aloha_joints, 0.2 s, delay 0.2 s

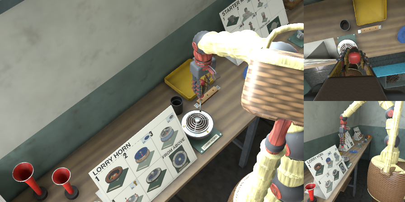R joints -7 9 21 99 0 50 -7, 561 68 250, 0 0 -100, 24 -97 0, 30. Torso joints 258. Base. Camera -312 505 1552, 56 -14 -82, -34 -94 -7
[-0.126, 0.160, 0.370, 1.734, 0.001, 0.869, -0.119, 0.23, 0.258, 0.000, 0.000, 0.000]

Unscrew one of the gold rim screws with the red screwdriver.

[-0.127, 0.158, 0.376, 1.730, -0.001, 0.868, -0.983, 0.00, 0.258, 0.000, 0.000, 0.000]
